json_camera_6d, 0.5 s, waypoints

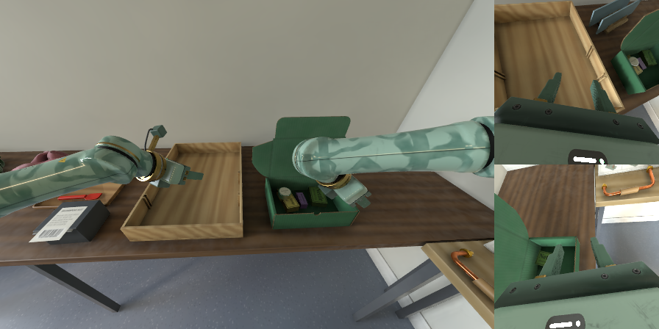R 281 77 430, 72 43 55, 25 58 -77, 52. L -171 25 499, 35 15 92, 88 28 -38, 56. Base. Head 8 37. Camera 505, 0 -80 -60
{"right": {"position": [0.281, 0.077, 0.430], "rotation": [0.652, -0.691, -0.312, 0.248, 0.584, -0.773], "gripper": 0.052}, "left": {"position": [-0.171, 0.025, 0.499], "rotation": [0.317, -0.948, 0.038, 0.882, 0.280, -0.379], "gripper": 0.056}, "base": [0.000, 0.000, 0.000], "head": [0.148, 0.639]}

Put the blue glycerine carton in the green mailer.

{"right": {"position": [0.281, 0.077, 0.430], "rotation": [0.652, -0.691, -0.313, 0.248, 0.584, -0.773], "gripper": 0.052}, "left": {"position": [-0.171, 0.025, 0.499], "rotation": [0.317, -0.948, 0.039, 0.883, 0.279, -0.378], "gripper": 0.056}, "base": [0.006, 0.014, 0.016], "head": [0.148, 0.639]}
